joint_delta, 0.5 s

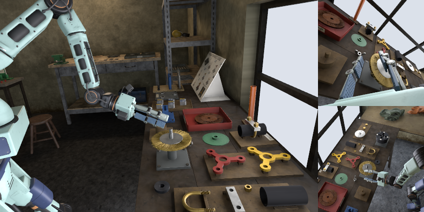R joints -26 49 -16 130 42 -57 134, 587 -68 126, 79 -47 -39, -3 -68 74, 52. Torso joints 388. Base. Camera 304 -790 471, 34 88 -34, 92 -38 -7

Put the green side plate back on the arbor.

R625466543368425704572500 B500500500
